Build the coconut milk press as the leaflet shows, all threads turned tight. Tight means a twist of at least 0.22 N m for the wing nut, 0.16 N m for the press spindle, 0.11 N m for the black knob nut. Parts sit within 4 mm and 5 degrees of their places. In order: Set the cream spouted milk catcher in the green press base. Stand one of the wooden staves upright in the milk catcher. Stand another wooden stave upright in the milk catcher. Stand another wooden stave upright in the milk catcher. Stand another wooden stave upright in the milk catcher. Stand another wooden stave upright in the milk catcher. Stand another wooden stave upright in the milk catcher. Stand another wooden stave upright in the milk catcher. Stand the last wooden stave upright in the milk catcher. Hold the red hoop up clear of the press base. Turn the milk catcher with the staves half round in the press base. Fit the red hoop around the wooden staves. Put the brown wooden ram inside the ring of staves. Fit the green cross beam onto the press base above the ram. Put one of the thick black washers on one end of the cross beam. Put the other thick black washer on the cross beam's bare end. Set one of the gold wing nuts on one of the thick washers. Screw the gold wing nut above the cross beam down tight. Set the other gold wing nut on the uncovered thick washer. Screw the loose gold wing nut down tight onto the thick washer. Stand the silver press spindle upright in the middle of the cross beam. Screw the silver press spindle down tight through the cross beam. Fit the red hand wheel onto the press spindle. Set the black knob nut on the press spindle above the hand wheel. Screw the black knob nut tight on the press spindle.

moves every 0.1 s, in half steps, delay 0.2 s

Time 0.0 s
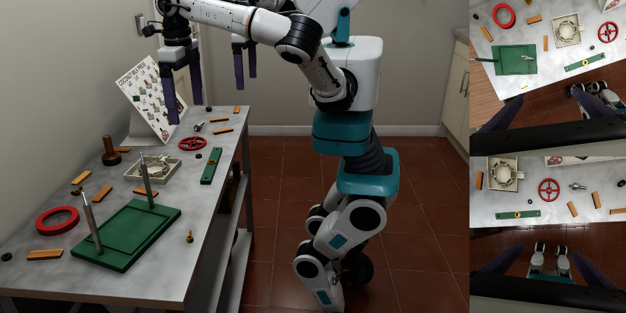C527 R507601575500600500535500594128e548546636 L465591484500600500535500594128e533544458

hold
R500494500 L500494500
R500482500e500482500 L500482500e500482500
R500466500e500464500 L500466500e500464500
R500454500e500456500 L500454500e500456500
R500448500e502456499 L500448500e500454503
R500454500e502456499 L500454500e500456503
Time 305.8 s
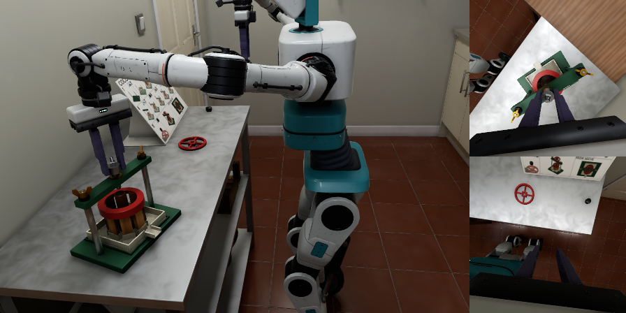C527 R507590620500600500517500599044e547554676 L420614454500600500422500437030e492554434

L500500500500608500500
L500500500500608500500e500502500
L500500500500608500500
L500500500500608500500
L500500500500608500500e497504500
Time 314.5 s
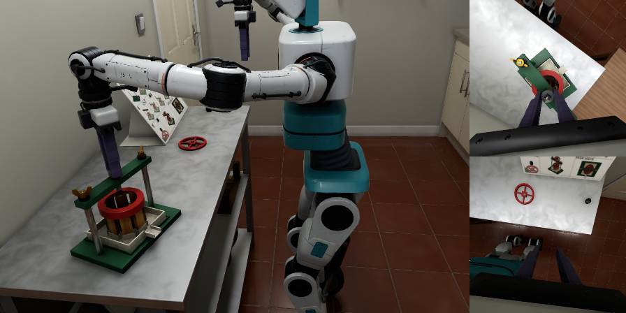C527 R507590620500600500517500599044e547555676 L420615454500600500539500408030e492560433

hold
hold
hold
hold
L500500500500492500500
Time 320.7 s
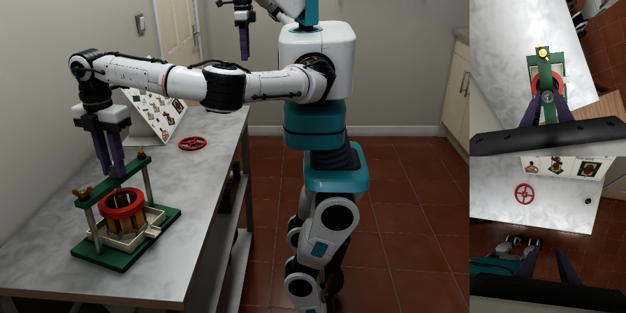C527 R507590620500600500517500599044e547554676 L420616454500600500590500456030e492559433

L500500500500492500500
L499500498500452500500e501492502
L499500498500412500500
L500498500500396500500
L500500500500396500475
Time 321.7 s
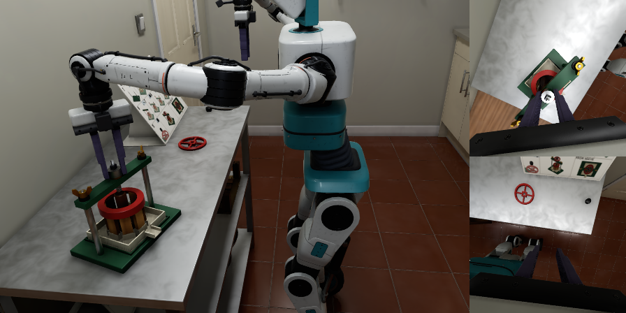C527 R507590620500600500517500599044e547555676 L420616454500600500586500551031e492558433

hold
L500498500500500500500
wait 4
L500496500
hold
hold
L500496500500532500500
L500496500500560500500
L500496500500556500500
L500496500500544500500
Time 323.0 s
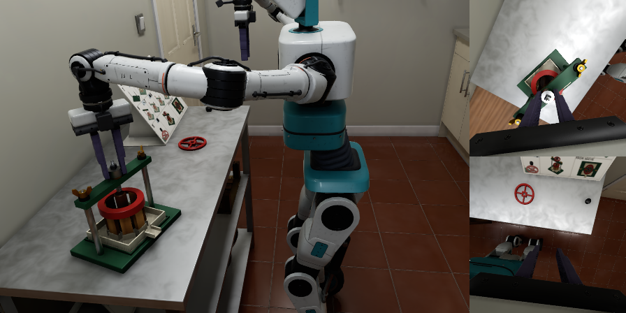C527 R507590620500600500517500599044e547555676 L420616454500600500593500538031e492559433

L500496500500540500500
L500496500500538500500e501492502
L500496500500538500500
L500496500500538500500
L500496500500530500500
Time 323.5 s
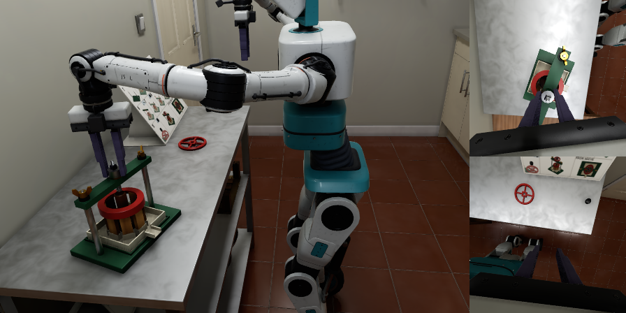C527 R507590620500600500517500599044e547554676 L420616454500600500600500498031e492558433

L500496500500520500500
L500496503500516500500
L500496503500516500500
L501496502500516500500
L501496502500516500500
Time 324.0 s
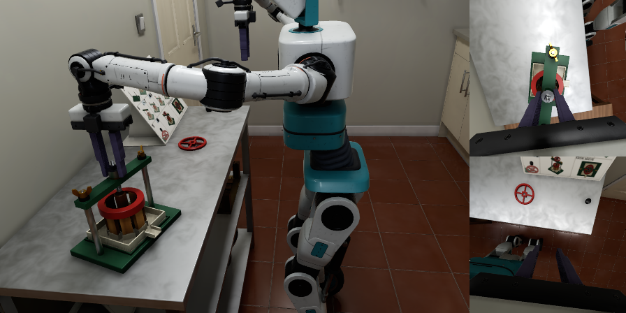C527 R507590620500600500517500599044e547554676 L420616454500600500598500479031e492559433

L500496500500516500500
L500496500500514500500
L500496500500514500500
L500496500500514500500
L500498500500514500500
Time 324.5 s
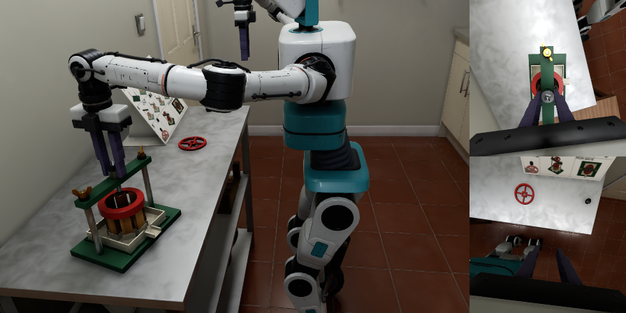C527 R507590620500600500517500599044e547554676 L420616454500600500594500467031e492559433

L500498500500516500500
L500498500500524500500
L500498500500536500500
L501498502500542500500
L500500500500492500500
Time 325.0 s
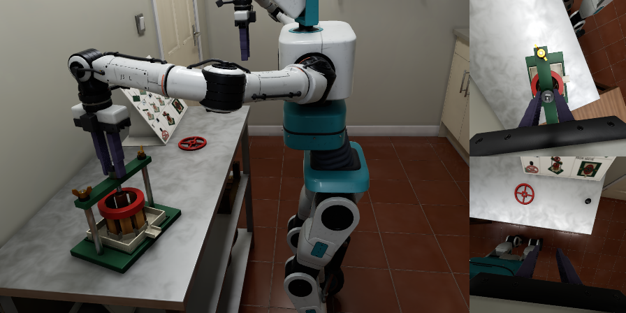C527 R507590620500600500517500599044e547554676 L420616454500600500588500453031e491559433

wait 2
L500500500
hold
L500500500500500500500
L500500500500508500500
L500500500500520500500
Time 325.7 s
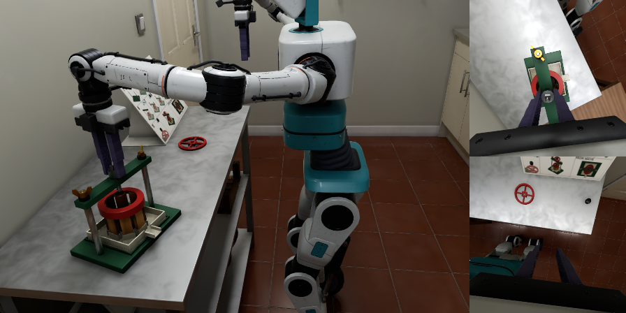C527 R507590620500600500517500599044e547554676 L420616454500600500586500449031e491560433

L500500500500526500500
L500500500500524500500
L500500500500516500500
hold
hold
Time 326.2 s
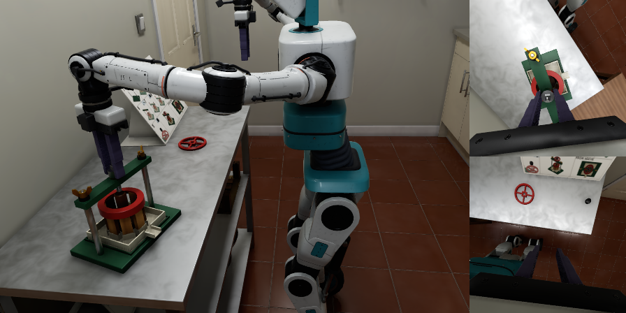C527 R507590620500600500517500599044e547554676 L420616454500600500578500438031e491560433

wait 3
L501502502
hold
hold
L501502502500514500500
L501502502500524500500
L500502500500528500500
L499502498500526500500e503492500
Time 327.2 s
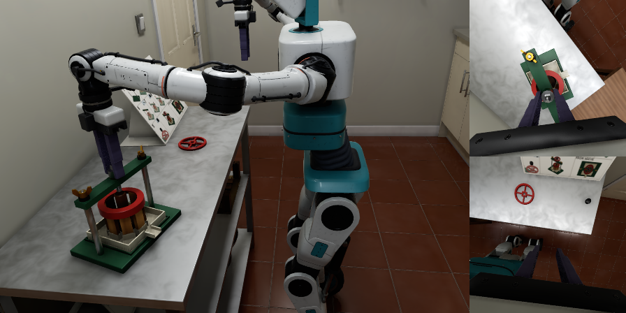C527 R507590620500600500517500599044e547554676 L420616454500600500571500430031e491561433

L499502498500516500500
hold
hold
L500502500500502500513
hold
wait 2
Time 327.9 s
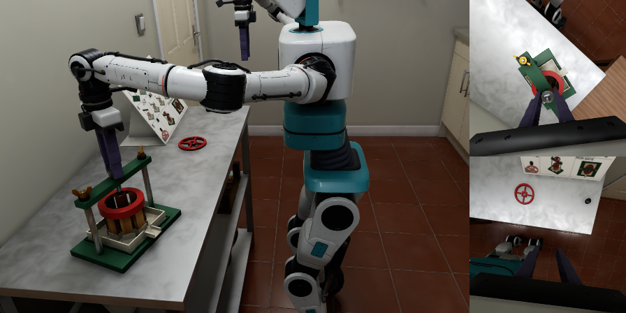C527 R507590620500600500517500599044e547554676 L420616454500600500562500422030e492560433

hold
hold
L500498500
L500494500
L500488500
L500478500
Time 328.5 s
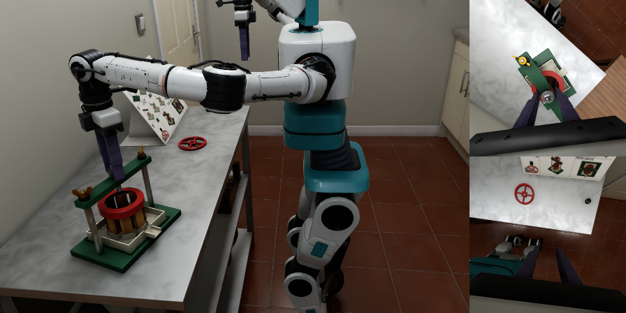C527 R507590620500600500517500599044e547554676 L420616454500600500562500422043e492560433

L500468500
L501460504
L503454510500498500500
L507454525499494498500
L513460538499492498507
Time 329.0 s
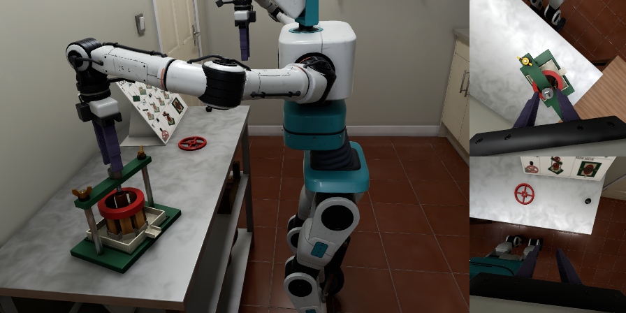C527 R507590620500600500517500599044e547554676 L421608455500600500562500422043e491556434

L519474556499488498500
L525488573500484497513
L531506590500480497500e493490513
L532524605499476498511e488494517
L532538610499474498500e482500525
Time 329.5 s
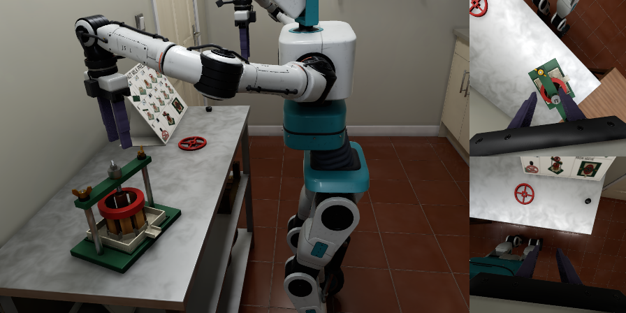C527 R507590620500600500517500599044e547554676 L425600467501600500569499428056e490554437

L530546612500474497516e477504531
L529552610502472499500e473506537
L526556610502470499515e469506545
L523562609502470499500e467510552
L520564609500470500511e466512560
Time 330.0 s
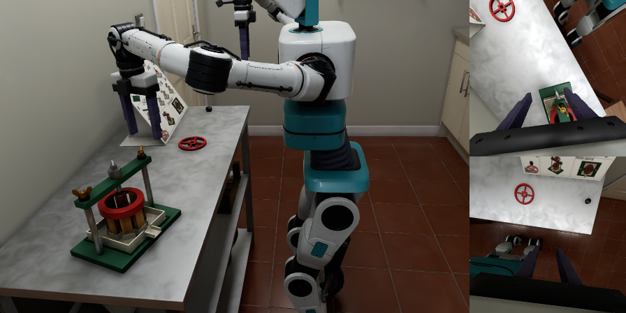C527 R507590620500600500517500599044e547554676 L434612501502600499586497450093e482554448

L519564607500470500500e467516567
L519564607500470500510e469518573
L519562607501470502500e471520579
L518560609501470502508e476522586
L519558610501470502500e481524592
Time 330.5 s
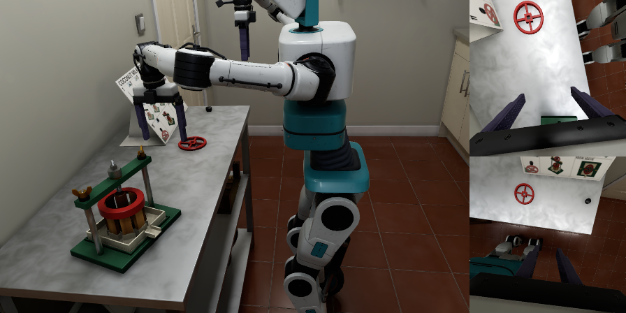C527 R507590620500600500517500599044e547554676 L440630531503600499597497477120e473558468

L520554612501470502500e488526597
L518548616501470502500e497524602
L517542614501470502500
L516536607501472504500
L513530597501474504500
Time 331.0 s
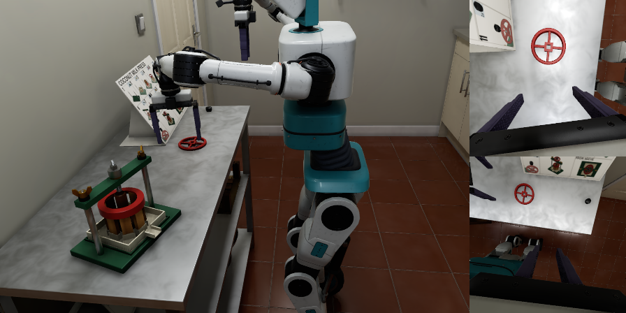C527 R507590620500600500517500599044e546554676 L445645563503600499600497506128e471565497

L509522582502478503500
L507516566501482502500
L505512545501488502500
L504508530501492502500
L501504514
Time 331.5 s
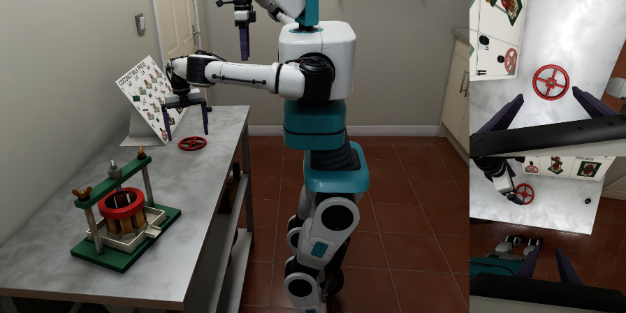C527 R507590620500600500517500599044e547554676 L448652584501600499597499526128e475572516

hold
hold
hold
hold
L497498500
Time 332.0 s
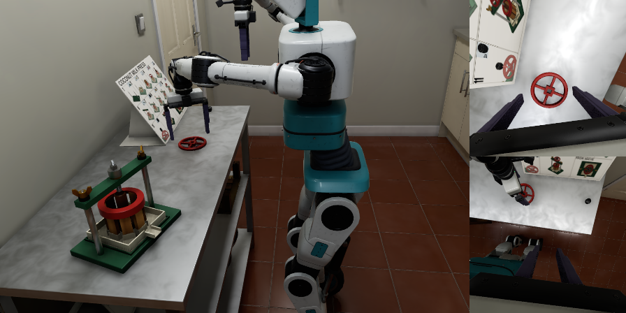C527 R507590620500600500517500599044e547554676 L449653588501600500596500529128e477573520

hold
hold
hold
L503508500e501496502
L504516499500502500500
L507526499
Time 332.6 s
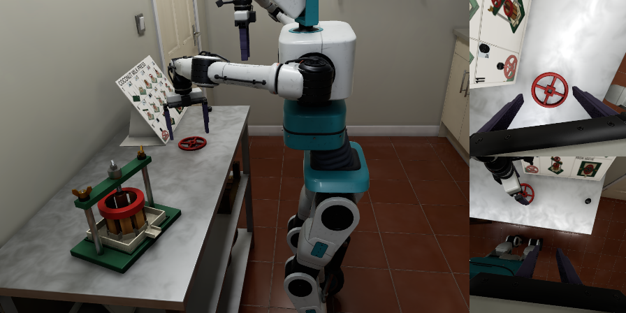C527 R507590620500600500517500599044e547554676 L449653588501600500596500529128e477573520

L507534499
L504532499501502502500
L503526500
L500518500
L498512501
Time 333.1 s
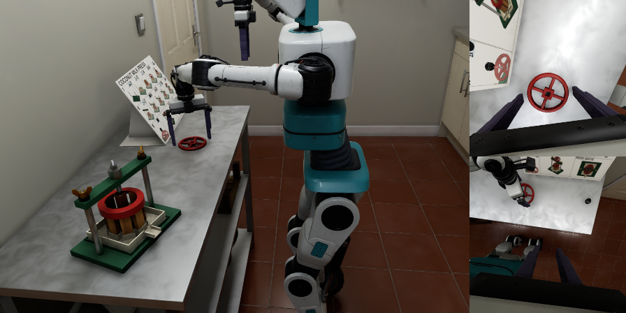C527 R507590620500600500517500599044e547554676 L450661588500600500596500528128e477576520

hold
hold
L500500500500500500473
hold
hold
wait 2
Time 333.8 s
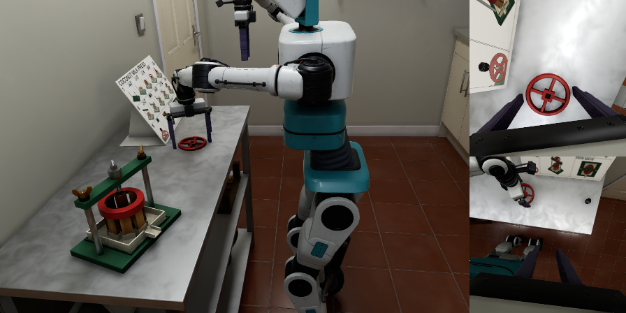C527 R507590620500600500517500599044e547554676 L450663588500600500596500528128e477578520

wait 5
L501500502
hold
hold
L502496499
L499490493
L494478479
L491470466
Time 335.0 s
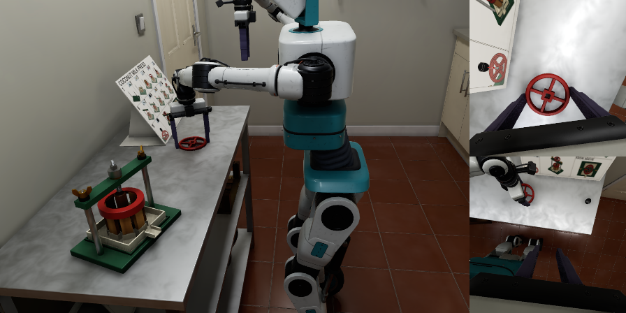C527 R507590620500600500517500599044e547554676 L450662588500600500596500528111e477577519

L489460450e480462449
L485452436
L480446417
L477442403
L475438395499496498500e492454404
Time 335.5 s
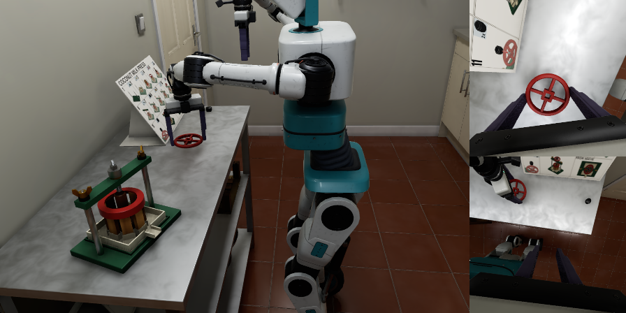C527 R507590620500600500517500599044e547555676 L448654577499600501596500528111e472570507

L472438392499492498500e501456405
L471438393499486498500e508464407
L471436393498480501500e513468413
L469434394498474501500e519468418
L468432395499470498500e523472426
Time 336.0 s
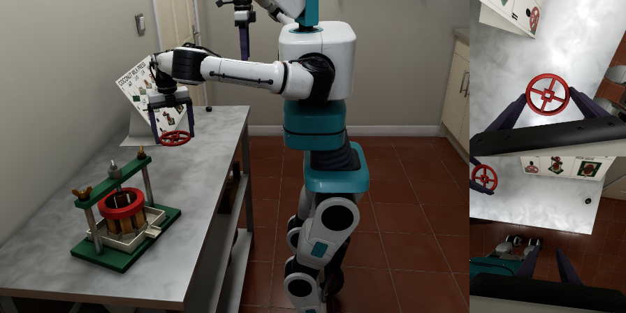C527 R507590620500600500517500599044e547555676 L440636546500600501594500535111e472557475

L465432395499464498500e525474434
L463432396500460500500e527476440
L465434398500458500500e527478448
L466434397500458500500e526480456
L466438394497460500500e526484462
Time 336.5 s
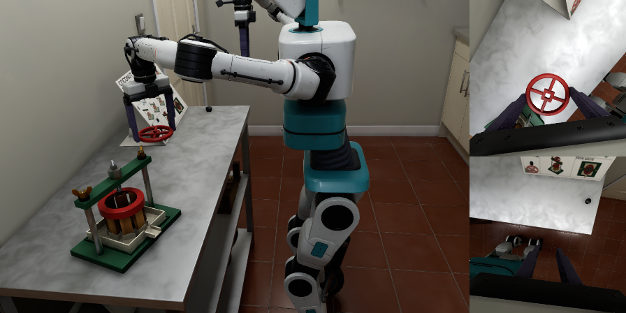C527 R507590620500600500517500599044e547554676 L430617516499600501577500564111e479550456

L468446390497462500500e524486466
L470452388498462501500
L472460387500464500500
L476470389500468500500
L478482395498472501500
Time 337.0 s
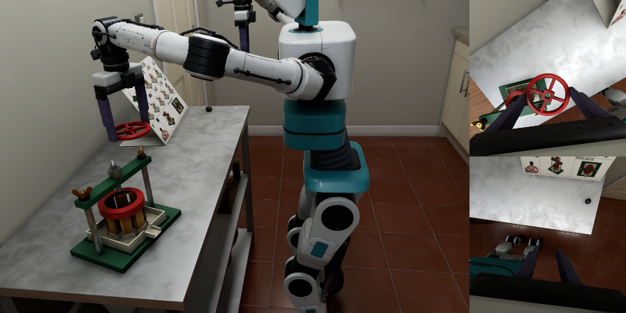C527 R507590620500600500517500599044e547554676 L421602486499600500547500588111e486547446

L482494407498476501500e510500484
L486502424500480500500
L489504445498486501500
L493510462497490500500
L495512478
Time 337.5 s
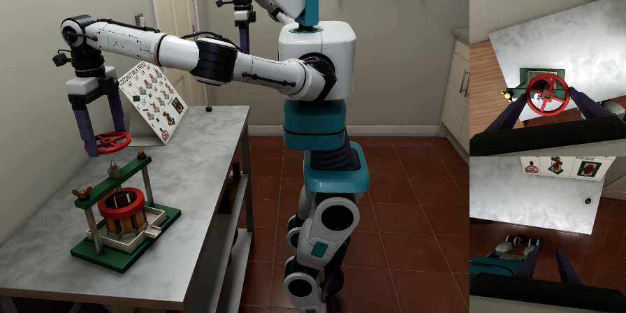C527 R507590620500600500517500599044e547555676 L417600462500600501526499596111e488548442

L498512491500498500500
hold
hold
L500498503
hold
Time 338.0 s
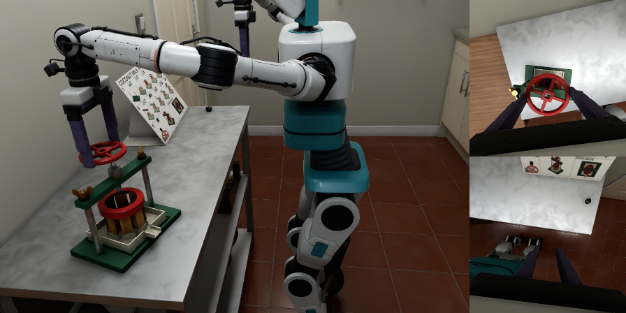C527 R507590620500600500517500599044e547554676 L415603456500600500521500598111e488550441

hold
hold
L504498499
L509500498
L510500497
L510500497500498500500
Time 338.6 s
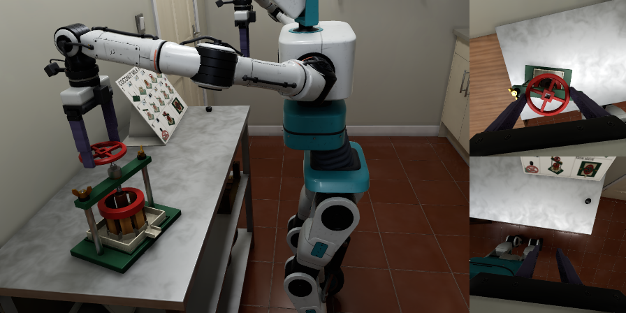C527 R507590620500600500517500599044e547554676 L416603456500600500522500598111e488550441

L510500497
L510500497
L510500497
L509502495
L508504497
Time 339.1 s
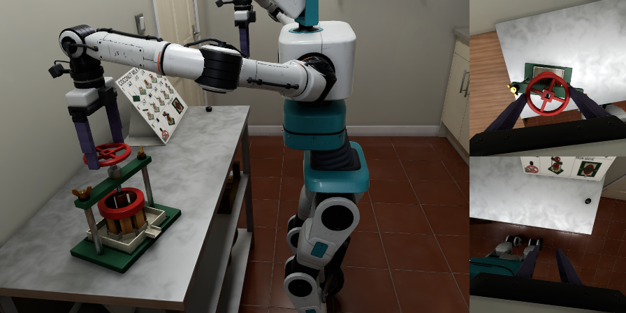C527 R507590620500600500517500599044e547555676 L418604455500600500521500598111e490551438

L506506498
L506508498
L504508499500498500500
L501508502
L500510500
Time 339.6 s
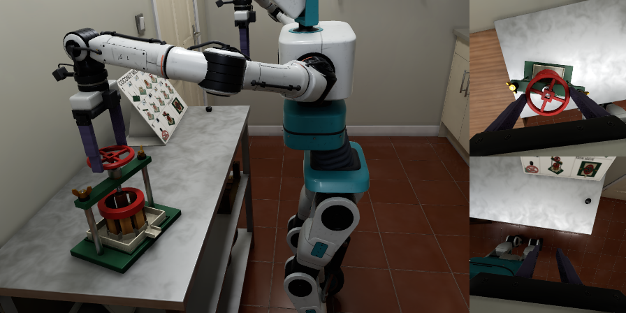C527 R507590620500600500517500599044e547555676 L420606454500600500521500598111e492552435

L500510500
L500510500
L500508500
L501508502
L501508502
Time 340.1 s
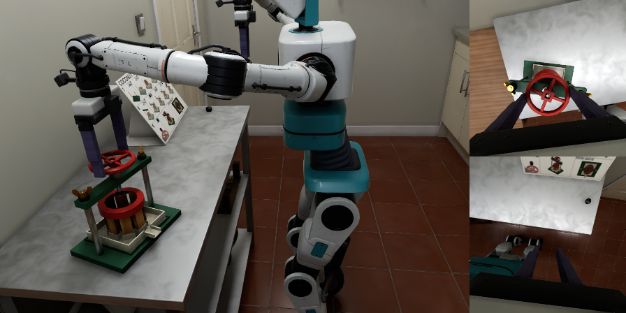C527 R507590620500600500517500599044e547555676 L420609454500600500520500598111e492554434

L500510500
L500510500e502500499
L500506500e504496499
hold
hold
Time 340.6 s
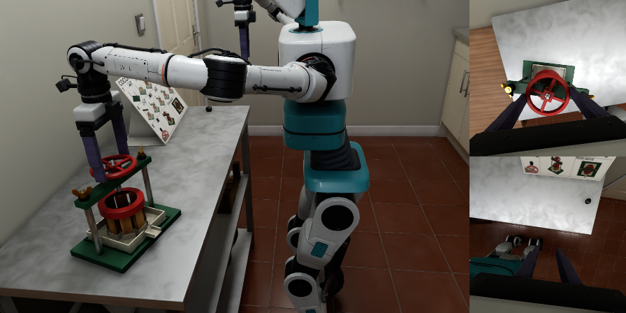C527 R507590620500600500517500599044e547554676 L420612454499600500520500598111e493554434

L500498500
hold
hold
hold
L500498500500500500514
L500500500
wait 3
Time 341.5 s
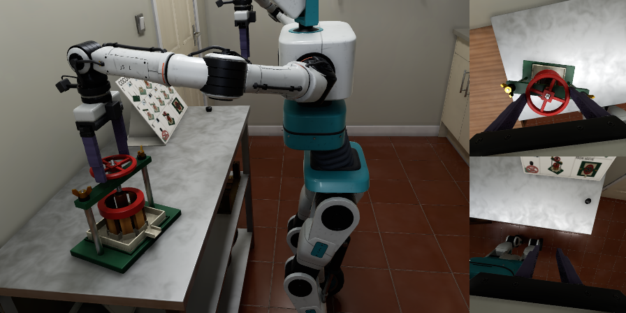C527 R507590620500600500517500599044e547555676 L420612454500600500520500598121e492554434

R497506502501500502500 L500498500
R491516505502500503500 L500494500
R480530511502500506500 L503486500
R471542515505500509500 L510476500
R464556526506498511500 L522470498
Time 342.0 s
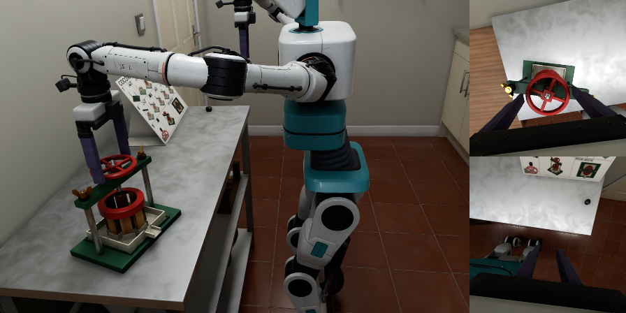C527 R507592621499600501517499599044e547555676 L420611454500600500520500598125e492554434

R456566538507498512503 L534468498500500500497
R449574551507496512500 L550468509
R443578560506496511505 L565468520500500500500
R442576575505494509500 L577472533500500500494
R442572585505492506500 L589478544502498499486e540498470
